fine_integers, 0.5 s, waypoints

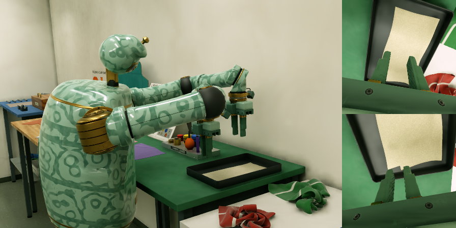R 413 103 942, 0 0 -100, 53 -85 0, 18. L 544 170 996, 1 0 -100, 53 -85 1, 31. Base. Camera 296 -1278 1336, 0 98 -17, 100 -1 -5
41322,10250,94200,30201,8647,49,1780,54356,17037,99623,30147,8683,125,3081,0,0,0

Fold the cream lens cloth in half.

40689,10914,93133,30211,8649,45,932,54344,17010,99632,30157,8677,125,3081,8,7,1
